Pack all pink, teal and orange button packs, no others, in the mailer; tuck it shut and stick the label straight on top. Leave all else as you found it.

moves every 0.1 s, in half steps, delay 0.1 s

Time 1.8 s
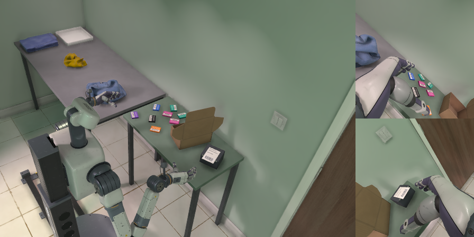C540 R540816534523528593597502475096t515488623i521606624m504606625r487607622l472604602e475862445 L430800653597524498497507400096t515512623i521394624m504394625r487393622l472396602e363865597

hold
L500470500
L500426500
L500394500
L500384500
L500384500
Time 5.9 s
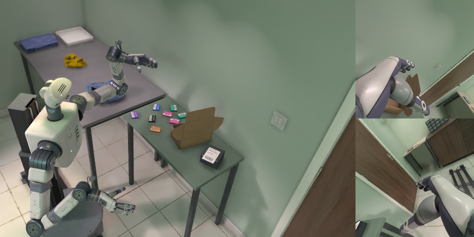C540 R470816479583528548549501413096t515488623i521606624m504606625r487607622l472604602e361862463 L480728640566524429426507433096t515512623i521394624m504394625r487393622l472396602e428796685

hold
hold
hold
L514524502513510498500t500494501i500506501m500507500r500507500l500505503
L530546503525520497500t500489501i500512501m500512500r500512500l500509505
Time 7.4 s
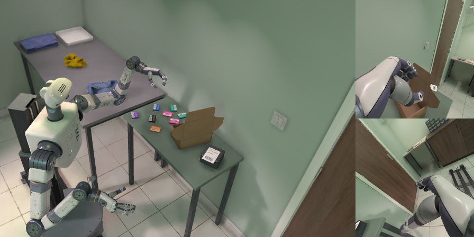C540 R471816479583528548550501413096t515488623i521606624m504606625r487607622l472604602e361862463 L498759642538559429409539483039t515480624i521426625m504425625r488426622l472424609e425816683

L537556502530522494500t500495500i500503500m500501500
L534556501530522494500t499507501i500495501
L534558501530524494500m500497501
L537558502530524494500
L536558500531524496500
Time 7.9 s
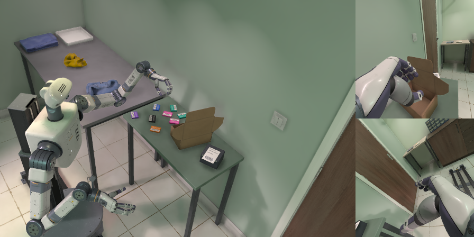C540 R471816479583528548550501413096t515488623i521606624m504606625r487607622l472604602e361862463 L507775643528576441411544514036t515479624i521427625m504427625r488426622l473424609e426817681

L536558500531522496500
L534558501530522494500
L536558500530524494500
L536558500530524494500
L536558500531524496500
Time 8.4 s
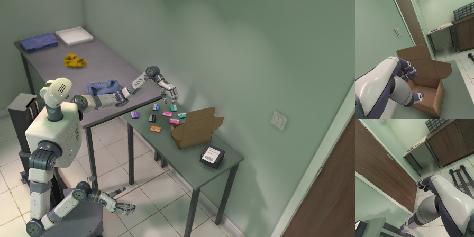C540 R471816479583528548550501413096t515488623i521606624m504606625r487607622l472604602e361862463 L516790643521589459420540544038t514480624i521427625m504427625r488426622l473424609e431816678

L534556501530522497500
L533556499530524494500
L533558499530524494500
L533560499530524494500
L536560500530522494500
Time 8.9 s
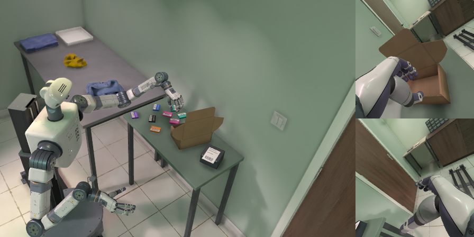C540 R471816479583528548550501413096t515488623i521606624m504606625r487607622l472604602e361862463 L525806644519596480433528569038t514480624i521427625m504427625r488426622l473424609e436814673

L534560501530522494500
L533558499530524494500
L533558499531524496500
L533560499531524496500
L531556500527520496500
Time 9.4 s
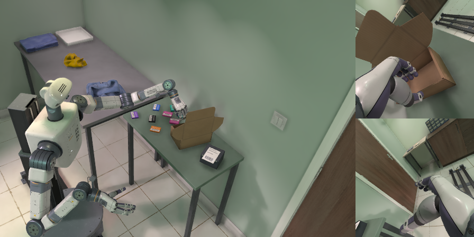C540 R471816479583528548550501413096t515488623i521606624m504606625r487607622l472604602e361862463 L534821645521598502451508587038t514480624i521427625m504427625r488426622l473424609e442813667

L520536499518514496500
hold
hold
hold
hold
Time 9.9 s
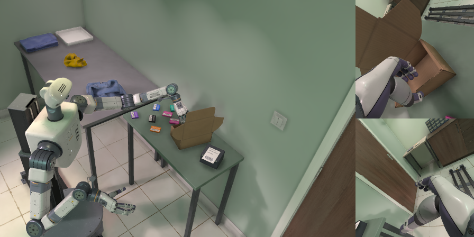C540 R470816479583528548550501413096t515488623i521606624m504606625r487607622l472604602e361862463 L537827645524596511459500591038t514480624i521427625m504427625r488426622l473424609e445812664

L500522500
L501542502
L501546502
L500538500
L499534498
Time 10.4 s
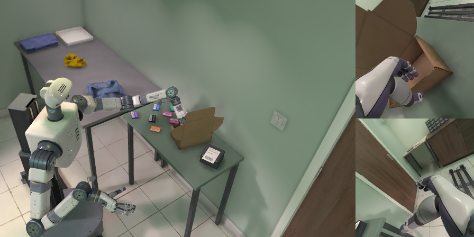C540 R471816479583528548550501413096t515488623i521606624m504606625r487607622l472604602e361862463 L537835646524597511459500591038t514480624i521427625m504427625r488426622l473424609e444815664

L500530500
L500520500
hold
hold
Lt501495500i500505500m500505500r500505500l500504500
hold
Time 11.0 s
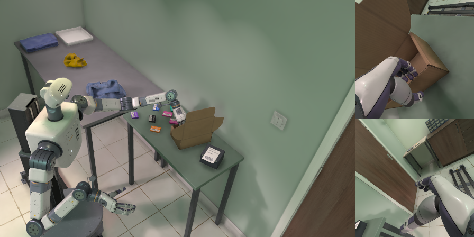C540 R471816479583528548550501413096t515488623i521606624m504606625r487607622l472604602e361862463 L537840645524596511459500591038t514480624i521427625m504427625r488426622l473424609e442818664

Li500505500m500505500r500505500l500504500
Lt500497500i500505500m500505500r500505500l500504500
Lt500497500i500505500m500505500r500505500l500505500
Li500505500m500505500r500505500l500505500
Lt500497500i500505500m500505500r500505500l500506500
